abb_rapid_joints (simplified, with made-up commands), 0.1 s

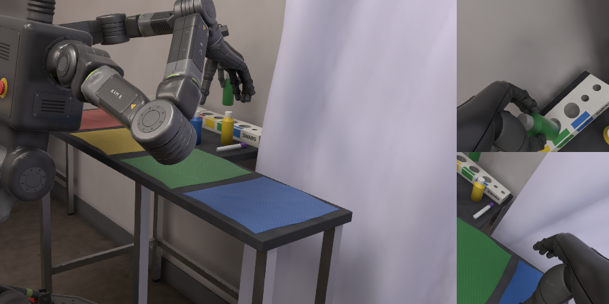R joints -4 75 59 135 89 -103 33, 320 -390 208, 0 0 -100, 100 0 0, 96, tips 15 -12 123, 21 106 124, 4 106 125, -13 107 122, -28 104 102. L joints 107 4 -83 65 65 -77 52, 637 -63 171, -1 0 -100, -98 18 1, 30, tips 15 -22 124, 23 -66 125, 7 -68 125, -10 -43 56, -22 -41 51. Torso joints 192. Base. Camera -506 -1336 445, 65 71 -28, 75 -66 7
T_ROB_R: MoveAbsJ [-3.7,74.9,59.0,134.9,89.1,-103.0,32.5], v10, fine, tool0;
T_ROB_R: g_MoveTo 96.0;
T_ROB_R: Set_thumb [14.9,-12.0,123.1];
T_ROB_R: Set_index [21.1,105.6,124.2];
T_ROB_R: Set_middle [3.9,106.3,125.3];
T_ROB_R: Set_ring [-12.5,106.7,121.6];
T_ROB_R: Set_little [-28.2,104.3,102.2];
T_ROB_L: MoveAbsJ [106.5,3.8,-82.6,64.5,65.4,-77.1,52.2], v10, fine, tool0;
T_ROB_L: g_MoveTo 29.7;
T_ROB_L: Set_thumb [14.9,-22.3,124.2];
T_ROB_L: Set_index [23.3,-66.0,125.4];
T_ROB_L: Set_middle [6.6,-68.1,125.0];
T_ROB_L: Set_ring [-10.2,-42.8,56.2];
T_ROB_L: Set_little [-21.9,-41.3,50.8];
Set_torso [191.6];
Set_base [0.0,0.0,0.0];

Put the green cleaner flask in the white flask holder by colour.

T_ROB_L: MoveAbsJ [104.1,2.8,-83.3,59.7,63.9,-73.7,49.1], v200, fine, tool0;
T_ROB_L: g_MoveTo 14.8;
T_ROB_L: Set_thumb [15.3,-38.6,120.2];
T_ROB_L: Set_index [22.4,-59.5,123.8];
T_ROB_L: Set_middle [6.3,-58.3,121.3];
T_ROB_L: Set_ring [-10.6,-42.3,55.9];
T_ROB_L: Set_little [-21.2,-40.6,51.5];
